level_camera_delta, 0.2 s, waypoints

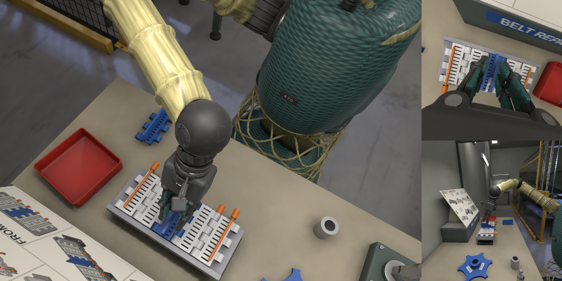R -16 627 183, -17 94 -29, -86 0 51, 27. Camera 762, 7 87 49, 100 -8 0

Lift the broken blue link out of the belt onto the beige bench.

R493521499500500501500
